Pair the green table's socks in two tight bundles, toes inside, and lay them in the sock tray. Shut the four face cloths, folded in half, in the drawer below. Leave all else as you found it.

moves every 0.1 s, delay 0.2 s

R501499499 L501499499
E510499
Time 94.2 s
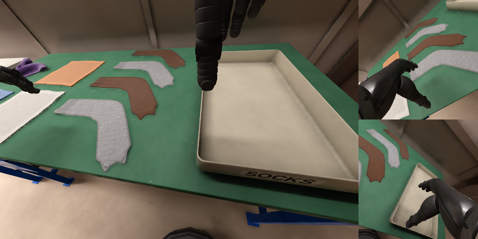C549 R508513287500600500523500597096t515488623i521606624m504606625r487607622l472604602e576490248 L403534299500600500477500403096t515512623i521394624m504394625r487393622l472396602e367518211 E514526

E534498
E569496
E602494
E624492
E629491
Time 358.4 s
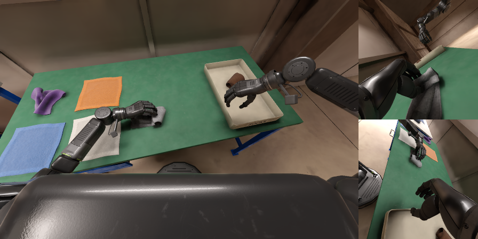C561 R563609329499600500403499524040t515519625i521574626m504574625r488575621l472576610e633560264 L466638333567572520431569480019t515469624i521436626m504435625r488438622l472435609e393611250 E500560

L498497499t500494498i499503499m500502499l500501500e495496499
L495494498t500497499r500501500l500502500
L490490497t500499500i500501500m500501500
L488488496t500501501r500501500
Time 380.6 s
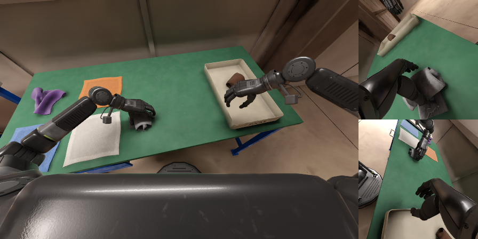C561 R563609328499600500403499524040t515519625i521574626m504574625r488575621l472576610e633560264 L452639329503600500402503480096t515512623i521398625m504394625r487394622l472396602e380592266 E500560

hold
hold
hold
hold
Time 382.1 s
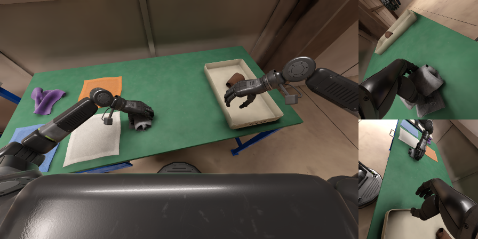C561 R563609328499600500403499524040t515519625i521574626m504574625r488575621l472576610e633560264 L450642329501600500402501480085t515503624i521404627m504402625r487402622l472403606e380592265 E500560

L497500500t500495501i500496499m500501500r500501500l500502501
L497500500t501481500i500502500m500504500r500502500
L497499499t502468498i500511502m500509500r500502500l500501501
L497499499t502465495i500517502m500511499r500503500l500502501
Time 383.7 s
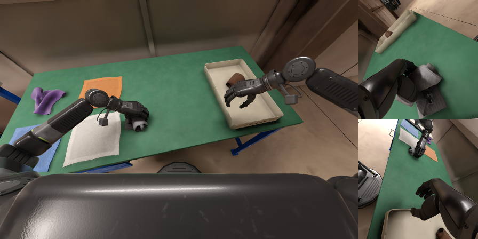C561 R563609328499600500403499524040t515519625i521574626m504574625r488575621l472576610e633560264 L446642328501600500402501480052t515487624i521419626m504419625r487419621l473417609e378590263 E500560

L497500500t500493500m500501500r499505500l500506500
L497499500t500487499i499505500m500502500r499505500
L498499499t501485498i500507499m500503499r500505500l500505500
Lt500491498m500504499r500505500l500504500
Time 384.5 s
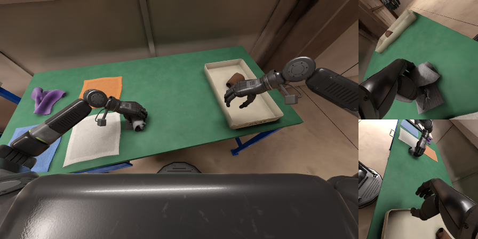C561 R563609328499600500403499524040t515519625i521574626m504574625r488575621l472576610e633560264 L445642328501600500402501480032t515473623i521427625m504424624r487427622l473425609e377589262 E500560

hold
Lt500502500
L499499500500500499500i500500501
L498499500501500497500
L497499499502500494500
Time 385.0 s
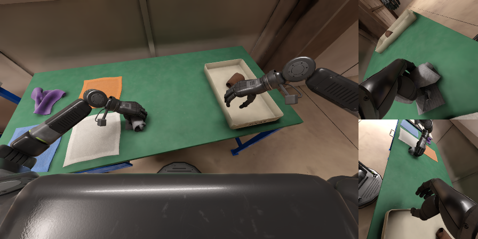C561 R563609328499600500403499524040t515519625i521574626m504574625r488575621l472576610e633560264 L445642328501600500402501480035t515477624i521427625m504426625r487431622l472430609e377589263 E500560

L497498499502500491500
L496498499502500489500
L496498500502500489500
L496499499502500489500
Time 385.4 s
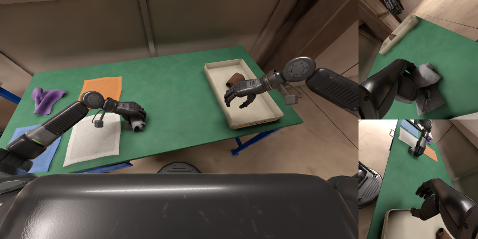C561 R563609329499600500403499524040t515519625i521574626m504574625r488575621l472576610e633560264 L444641328509600502403510480036t515477624i521427626m504426625r487431622l472430609e376589260 E500560

L497498499502500489500r500501500
L496498499502500489500
L497498499503500489500
L497499499503500489500
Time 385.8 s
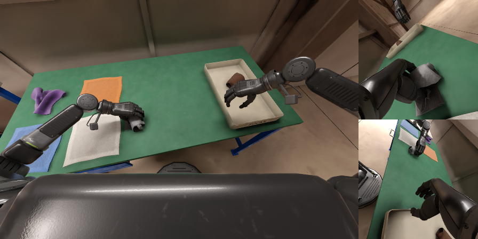C561 R563609329499600500403499524040t515519625i521574626m504574625r488575621l472576610e633560264 L443641328524597505405524480036t515477624i521427626m504426625r487432622l472430609e375589256 E500560

L497499499502500489500
L497499499502500489500e502506493
L498499499502500489500
L498499500502500489500
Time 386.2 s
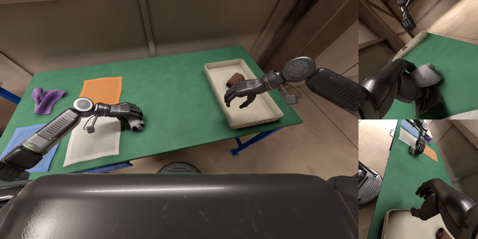C561 R563609329499600500403499524040t515519625i521574626m504574625r488575621l472576610e633560264 L443640328538592508410538481036t515477624i521427626m504426625r487432622l472430609e376591252 E500560

L498499500502500489500
L498499500502500489500
L499499499502500489500
L500499499502500489500
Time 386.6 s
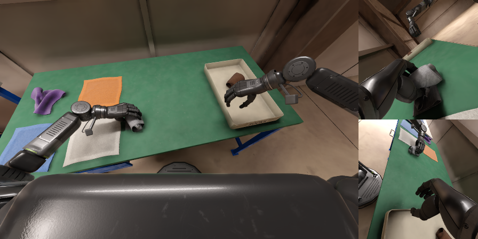C561 R563609328499600500403499524040t515519625i521574626m504574625r488575621l472576610e633560264 L442639328551586511416552483036t515477624i521427626m504426625r487432622l472430609e377594250 E500560

L500500500503500489500
L500500500503500489500
L500500500502500489500
L500500500501500490500
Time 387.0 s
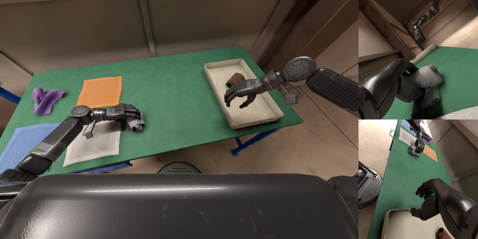C561 R563609329499600500403499524040t515519625i521574626m504574625r488575621l472576610e633560264 L443639328562577514425564485035t515477624i521427626m504426625r487432622l472430609e380599248 E500560

L501500501501500492500
L505500501
L509500502
L514500503e503502504
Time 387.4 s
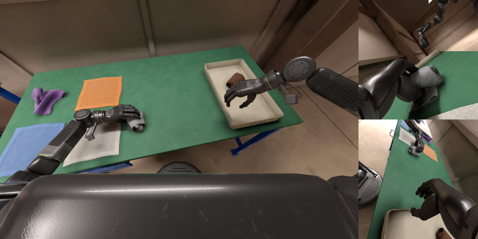C561 R563609328499600500403499524040t515519625i521574626m504574625r488575621l472576610e633560264 L443638328571568515433573486035t516477624i521427626m504426625r487432622l472430609e384603247 E500560

L516500504e504502505
L516500503e504503504
L513500503e504504503
L508500502e503503501
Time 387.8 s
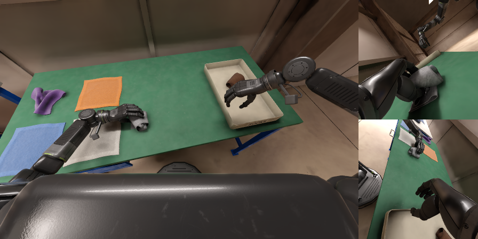C561 R563609329499600500403499524040t515519625i521574626m504574625r488575621l472576610e633560264 L448639329571568515433573486035t516477624i521427626m504426625r487432622l472430609e385605249 E500560

L503499501e501501501
hold
hold
L500500500
hold
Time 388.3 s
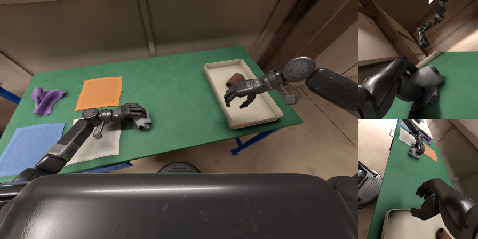C561 R563609329499600500403499524040t515519625i521574626m504574625r488575621l472576610e633560264 L451639329571568515433573486035t516476624i521427626m504426625r487432622l472430609e386606250 E500560

L500499499500500502500t499502501r500499500
L498497497498500509500t499504501i500498500m500498501r500496500l500496500
L495496496497500517500t500508501i500495500m500495501r500490500l500491500
L493496497496500521500t500510500i500493500m500494500r500489500l500489500
L494497498496500521500t500504500i500499500m500499500r500496500l500496500
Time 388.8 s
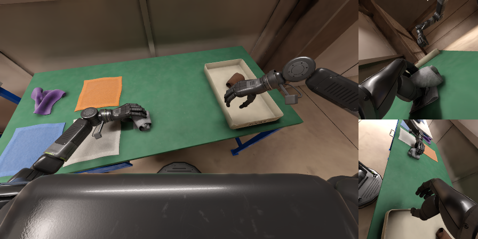C561 R563609329499600500403499524040t515519625i521574626m504574625r488575621l472576610e633560264 L450638329567573514428568485037t515478624i521426626m504425625r487429622l472427609e385604249 E500560

L494498499496500517500t500508500i500496500m500496500r500494500l500494500
L494498499497500513500t500506500i500498500m500498500r500497500l500497500
L494498499498500509500t500509500i500492500m500493500r500492500l500492500
L493499498499500508500t500503500i500498500m500498500r500498500l500499500
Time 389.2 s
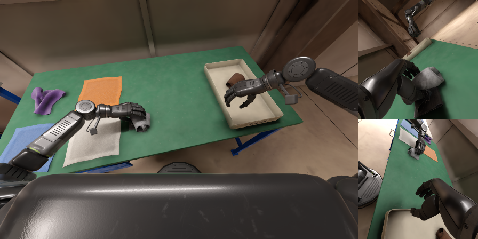C561 R563609329499600500403499524040t515519625i521574626m504574625r488575621l472576610e633560264 L447638328546588510414547482051t515486624i521421626m504420626r487420622l472417610e378595251 E500560

L494499498499500506500t500508500i500494500m500494500r500494500l500495499
L493499498499500506500t500505500i500497500m500497500r500497500l501498499
L494499499499500505500t500507500i500492500m500492500r500492500l500493498
L494499499499500505500t500502500i500496500m500496500r500496500e495490503
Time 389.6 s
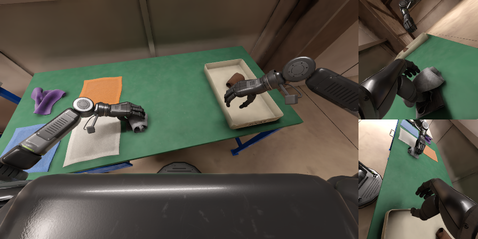C561 R563609329499600500403499524040t515519625i521574626m504574625r488575621l472576610e633560264 L444638327537593508409538481064t515494625i521414626m504414626r487414622l472413610e375591252 E500560

L494499499499500505500t500506500i500493500m500493500r500493500l500493498
L494499499499500504500t500504500l500496498
L494499498499500504500t500507500i500494500m500493500r500494500l500494498
L493499498499500504500t500504500m500496500
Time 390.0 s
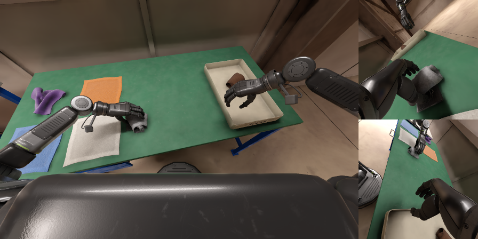C561 R563609329499600500403499524040t515519625i521574626m504574625r488575621l472576610e633560264 L442638327530595507407531481078t515500625i521407626m504407626r487406622l473406607e373587253 E500560

L493499498499500504500t500506500i500495500m500494500r500494500l499494497
L495500499
L497500499
hold
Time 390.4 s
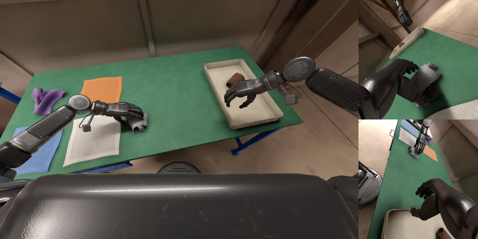C561 R563609329499600500403499524040t515519625i521574626m504574625r488575621l472576610e633560264 L439638326526596506406526480092t515507624i521400626m504400626r487399622l472400605e372585253 E500560

L499499500
hold
L500499500500500501500
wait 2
L500495500500500501500t500504499i500495499m500495500r501495500l500497498
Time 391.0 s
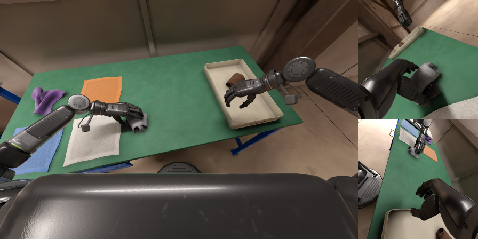C561 R563609329499600500403499524040t515519625i521574626m504574625r488575621l472576610e633560264 L439638326525597506405526480094t515508624i521399626m504398626r487398622l472399604e372585253 E500560

L500490500499500502500
L500484500499500504500l500498499
L500480500498500506500l501500501
L500478500499500507500
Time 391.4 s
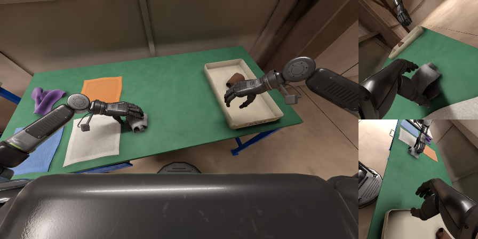C561 R563609329499600500403499524040t515519625i521574626m504574625r488575621l472576610e633560264 L439636326524597505405524480096t515511623i521397625m504394626r488394622l472397603e371583253 E500560

L499478500498500507500l500499500
L498480500498498507500
L496480500498496508500
L493481499498494508500
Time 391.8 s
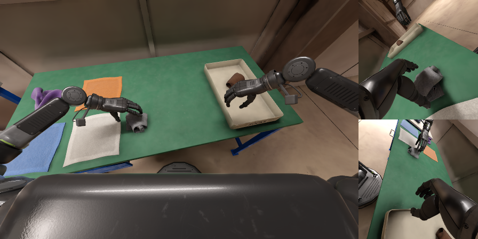C561 R563609329499600500403499524040t515519625i521574626m504574625r488575621l472576610e633560264 L438629326515599504403516480096t515512623i521396625m504394626r488393622l473398603e370579255 E500560

L490482498497493508500
L489485498498493507500
L491489499499495506500
L495494499499497503500
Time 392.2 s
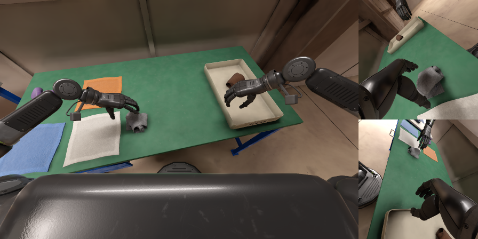C561 R563609329499600500403499524040t515519625i521574626m504574625r488575621l472576610e633560264 L435622325505600501404505473096t515512623i521396625m504394626r488393622l472395602e368575256 E500560

hold
hold
hold
L501500502r500501500
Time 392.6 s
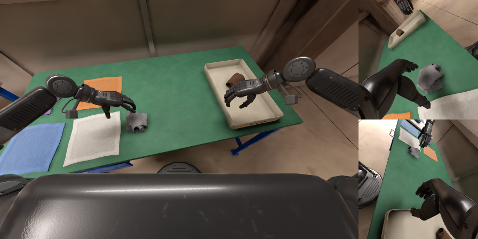C561 R563609329499600500403499524040t515519625i521574626m504574625r488575621l472576610e633560264 L433619325500600500405500468096t515512623i521396625m504394626r488393622l472395602e367572256 E500560

L503501504501500499500
L505502506501500498500
L506504507501500497500
L506504507501500497500
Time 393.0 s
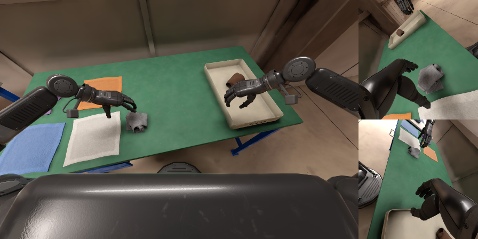C561 R563609329499600500403499524040t515519625i521574626m504574625r488575621l472576610e633560264 L433620326500600500405500468096t515512623i521396625m504394626r488394622l472395602e368573256 E500560

L506505507501500497500
L506505506501500497500
L506506506501500497500
L505506505501500497500
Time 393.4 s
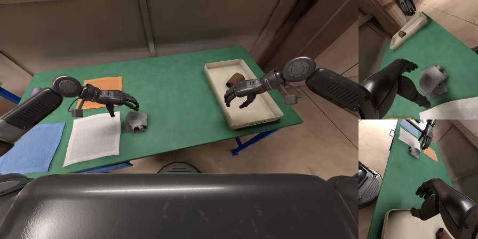C561 R563609329499600500403499524040t515519625i521574626m504574625r488575621l472576610e633560264 L436621328504600501405505468096t515512623i521396625m504394626r488394622l472395602e369576258 E500560

L505506505501500497500
L505506504501500497500
L505507504501500497500
L504507503501500497500
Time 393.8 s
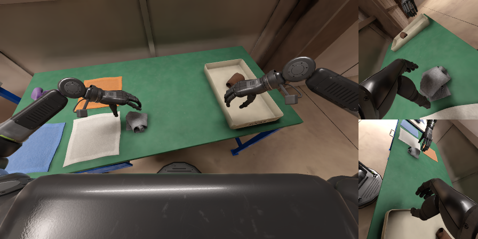C561 R563609329499600500403499524040t515519625i521574626m504574625r488575621l472576610e633560264 L438624331508600502406509468096t515512623i521396625m504394626r488394622l472395602e371579259 E500560

L504507502502500497500
L504507501
L503508501501500499500
L503509501500500499500
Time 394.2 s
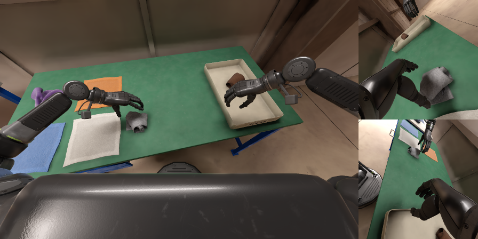C561 R563609328499600500403499524040t515519625i521574626m504574625r488575621l472576610e633560264 L440627332512599504406513468096t515512623i521396625m504394626r488394622l472395602e372581259 E500560

L502509501500500499500
L503509500500500499500
L503509500501500499500
L504509501
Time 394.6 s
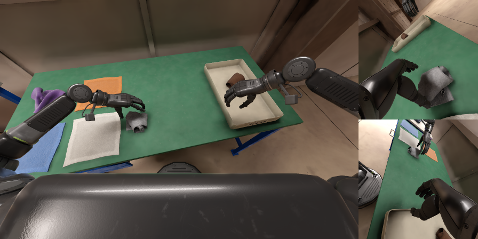C561 R563609328499600500403499524040t515519625i521574626m504574625r488575621l472576610e633560264 L441630332513599504406514468096t515512623i521396625m504394626r488394622l472395602e373583259 E500560

L505509502500500500500
L506508502
L506507501499500501500
L506507501499500503500
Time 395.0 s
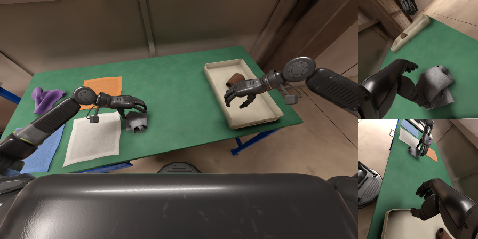C561 R563609329499600500403499524040t515519625i521574626m504574625r488575621l472576610e633560264 L443634333514599505406515469096t515512623i521396625m504394626r488394622l472395602e374585259 E500560

L506507501499500505500
L507507501499500506500
L507507501498500506500
L507507501498500506500
